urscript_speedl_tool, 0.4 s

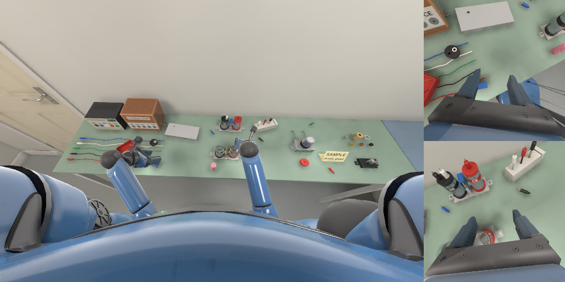R 184 714 413, 13 77 63, 98 1 -22, 78. L -305 702 316, 34 84 43, 80 -2 -60, 60. Base. Camera 832, 0 86 51, 100 0 0

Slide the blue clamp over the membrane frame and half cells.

speedl(in_tool([0.032, 0.228, 0.059, -0.29, -0.01, 0.35]), a=5) # right
rq_move(44) # right
speedl(in_tool([-0.069, -0.035, 0.004, 0.34, -0.16, -0.51]), a=5) # left
rq_move(92) # left
set_base([0.000, 0.000, 0.000])
